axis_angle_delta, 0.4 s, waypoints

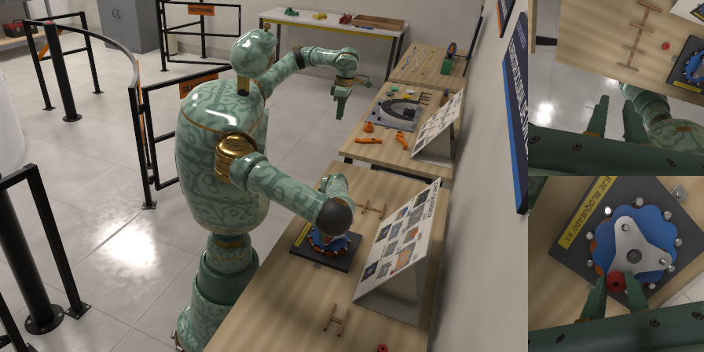R 353 -142 75, 0 1 -100, 86 51 1, 26. L 400 252 349, 0 0 -100, -31 -95 0, 22. Base. Camera 165 -1168 968, -3 84 -54, 100 6 4

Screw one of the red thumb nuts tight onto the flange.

right position: 0.0 0.0 0.0; rotation: 0.00 0.01 -1.00 54.1; gripper: 0.0
left position: 0.0 0.0 0.0
base: 0.0 0.0 0.0
